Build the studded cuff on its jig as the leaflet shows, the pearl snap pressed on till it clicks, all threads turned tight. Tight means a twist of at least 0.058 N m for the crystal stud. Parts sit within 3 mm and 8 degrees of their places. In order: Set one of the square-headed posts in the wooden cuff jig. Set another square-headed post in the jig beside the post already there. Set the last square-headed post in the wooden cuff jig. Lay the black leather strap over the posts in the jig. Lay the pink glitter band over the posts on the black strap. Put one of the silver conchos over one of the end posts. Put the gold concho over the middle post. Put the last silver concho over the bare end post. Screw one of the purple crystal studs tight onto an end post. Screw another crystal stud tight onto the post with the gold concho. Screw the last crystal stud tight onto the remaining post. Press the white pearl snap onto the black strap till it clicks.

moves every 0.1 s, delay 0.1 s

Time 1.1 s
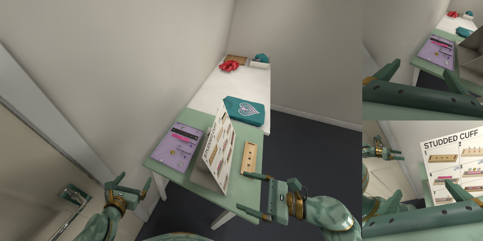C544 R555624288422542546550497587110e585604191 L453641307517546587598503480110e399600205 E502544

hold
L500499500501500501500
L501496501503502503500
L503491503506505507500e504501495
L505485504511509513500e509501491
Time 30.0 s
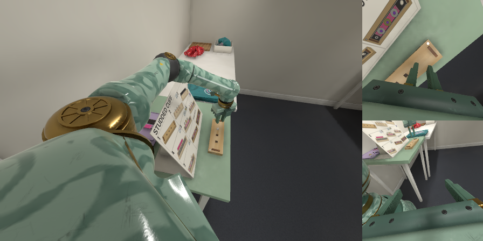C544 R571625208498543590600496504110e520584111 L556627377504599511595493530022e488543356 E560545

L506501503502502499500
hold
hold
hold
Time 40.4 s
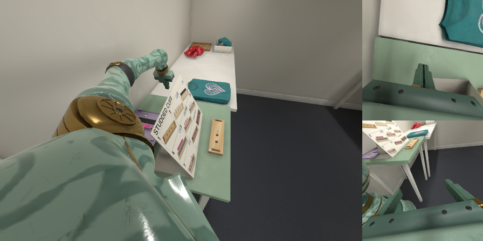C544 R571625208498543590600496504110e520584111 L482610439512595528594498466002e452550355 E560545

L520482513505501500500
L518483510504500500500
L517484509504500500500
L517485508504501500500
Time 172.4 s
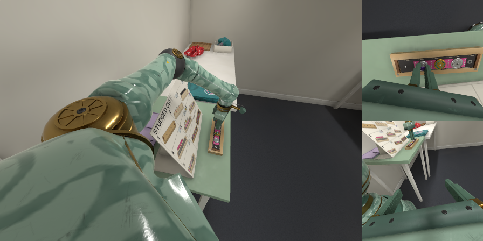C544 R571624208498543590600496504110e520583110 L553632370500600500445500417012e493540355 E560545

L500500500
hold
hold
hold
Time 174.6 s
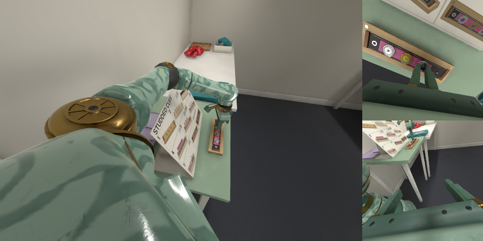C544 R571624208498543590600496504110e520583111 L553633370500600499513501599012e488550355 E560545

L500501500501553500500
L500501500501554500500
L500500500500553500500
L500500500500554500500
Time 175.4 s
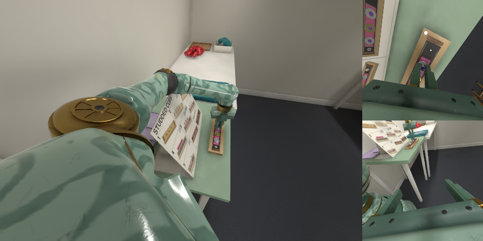C544 R571624208498543590600496504110e520583111 L553633370500600499598500482012e487556355 E560545

L500500501501553500500
L500501501501554500500
L500501501501554499500
L500501501501553499500
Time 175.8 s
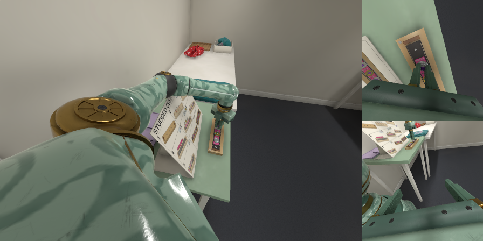C544 R571624208498543590600496504110e520583111 L553633370499600500555500417012e486558354 E560545

L500501501501546500500
L500501501500526500500
L500501501500508500500
hold
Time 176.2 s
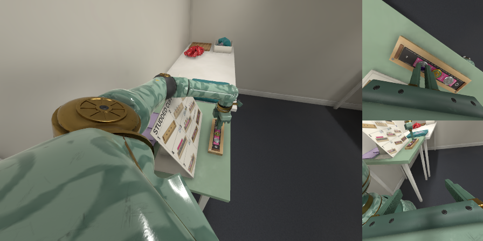C544 R571624208498543590600496504110e520583111 L553633370499600499505499400012e485559354 E560545

hold
Le500496501
Le502490502
Le503486503
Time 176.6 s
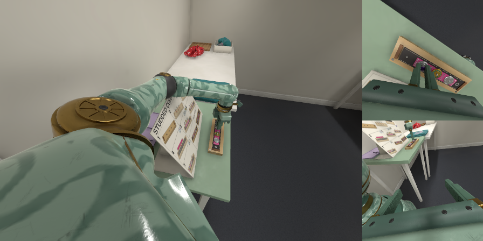C544 R571624208498543590600496504110e521583111 L553633370499600500504500400012e486559354 E560545

Le504485503
L500502500e505484502
Le506484501
L500502500500500500500e506485501
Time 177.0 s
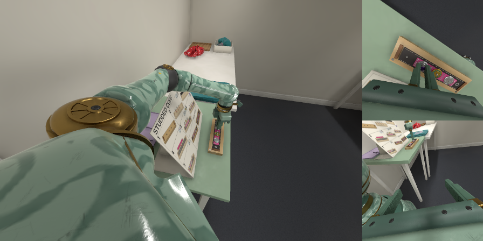C544 R571624208498543590600496504110e521583111 L553633370500600500505500400012e487553355 E560545

Le506489501
hold
hold
L499502500500499500510
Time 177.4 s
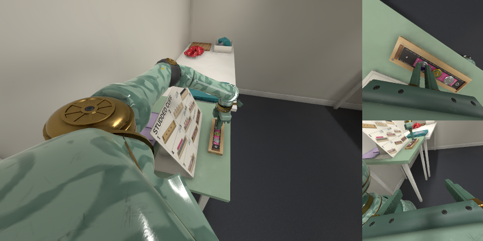C544 R571624208498543590600496504110e520583111 L553632370499600500504500400012e489547355 E560545

L499501500500499500508
hold
L501498500500484500500
L500499500501461500500
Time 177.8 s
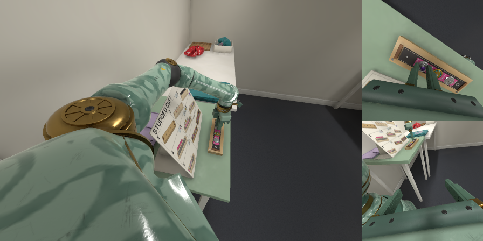C544 R571624208498543590600496504110e520583110 L553633370499600500508500400020e489547355 E560545

L500500500501449500500
L500500500500446500500
L500499500500446500500
L500499499500445500500
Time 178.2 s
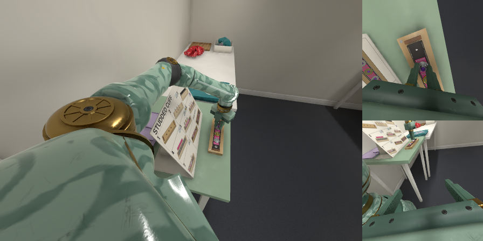C544 R571624208498543590600496504110e520583110 L553633370499600500574501432020e490547355 E560545

L500500499500445500500
L500500500500446501500
L499500500500446501500
L499500500500445500500
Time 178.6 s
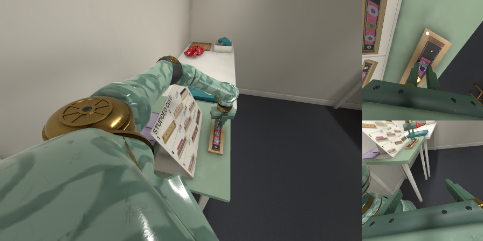C544 R571624208498543590600496504110e520583110 L553633370499600500600501508020e490545355 E560545

L500499500500445500500
L500499500500446501500
L500500499500446501500
L499500499501446501500
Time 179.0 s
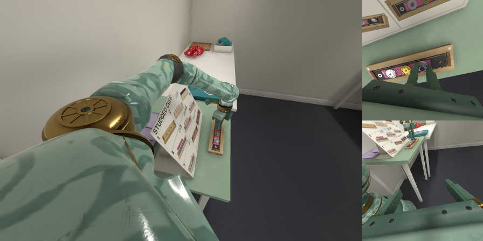C544 R571624208498543590600496504110e520583110 L553633370499600500562501578020e491544355 E560545

L500499499501445500500
L500499500500445500500
L499500500500446500500
L500500500500445500500
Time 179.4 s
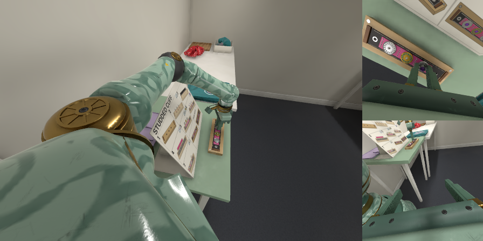C544 R571624208498543590600496504110e520583110 L553633370499600500485500599020e492542355 E560545

L500499499500445500500
L500499500500445500500
L499500500500446500500
L499500500500446501500
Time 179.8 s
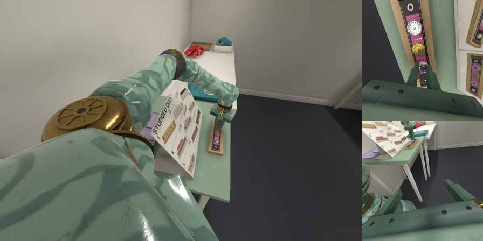C544 R571624208498543590600496504110e520583110 L553633370500600500417500556020e493540355 E560545

L500500499500446501500
L500499500500445500500
L500499500500445500500
L500500500500445500500
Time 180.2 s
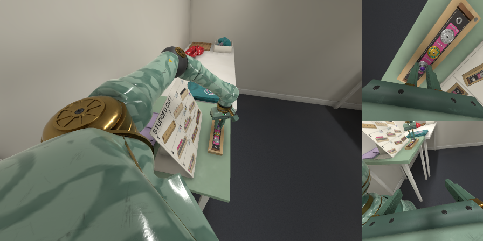C544 R571624208498543590600496504110e520583110 L553633370499600499403499477020e495538354 E560545

L500500500501446500500
L499500499501446501480
L499499499500462501500
L500499500500483500500
